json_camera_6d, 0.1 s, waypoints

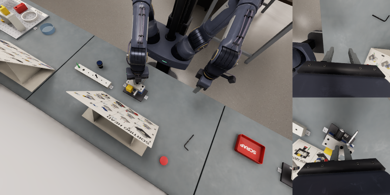R -53 -88 772, -8 39 92, 99 -9 13, 16. L 266 -55 692, -9 39 92, -50 78 -38, 48. Base. Camera 1648, 9 -39 -92
{"right": {"position": [-0.053, -0.088, 0.772], "rotation": [-0.133, -0.917, 0.376, 0.988, -0.092, 0.126], "gripper": 0.016}, "left": {"position": [0.266, -0.055, 0.692], "rotation": [0.861, 0.493, -0.126, -0.501, 0.778, -0.378], "gripper": 0.048}, "base": [0.000, 0.000, 0.000]}

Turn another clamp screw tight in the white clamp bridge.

{"right": {"position": [-0.053, -0.088, 0.772], "rotation": [-0.767, -0.613, 0.189, 0.636, -0.688, 0.350], "gripper": 0.016}, "left": {"position": [0.266, -0.055, 0.692], "rotation": [0.857, 0.498, -0.131, -0.508, 0.776, -0.374], "gripper": 0.048}, "base": [0.000, 0.000, 0.000]}
